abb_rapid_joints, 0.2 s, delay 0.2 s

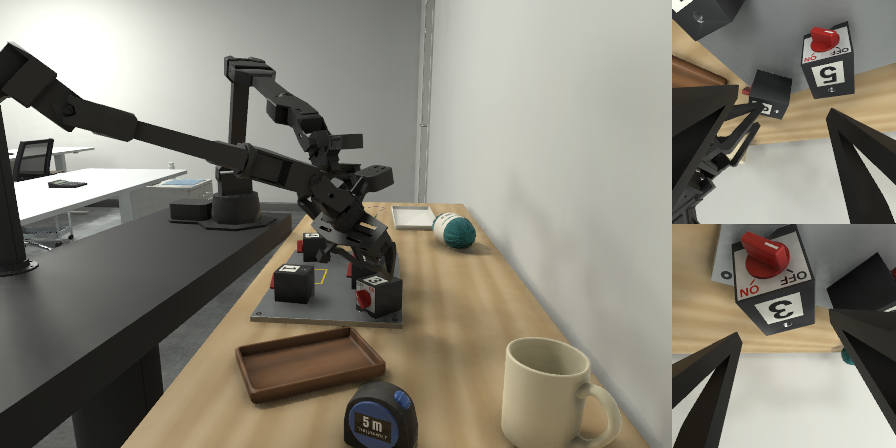R joints 45 42 66 7 33 -8, 515 7 89, 40 49 -78, -76 65 2, 66. L joints 45 18 94 -4 39 8, 436 102 139, 38 -32 -87, 64 77 0, 66. Camera 612 -714 341, -21 95 -24, 98 22 0
T_ROB_R: MoveAbsJ [45.2,42.4,65.8,6.7,33.1,-8.4], vmax, fine, tool0;
T_ROB_R: g_MoveTo 65.5;
T_ROB_L: MoveAbsJ [45.4,17.6,94.2,-4.2,38.8,8.3], vmax, fine, tool0;
T_ROB_L: g_MoveTo 66.0;

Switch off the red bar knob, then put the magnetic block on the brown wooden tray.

T_ROB_R: MoveAbsJ [45.6,46.8,63.4,6.0,31.2,-7.7], vmax, fine, tool0;
T_ROB_R: g_MoveTo 39.4;
T_ROB_L: g_MoveTo 65.9;
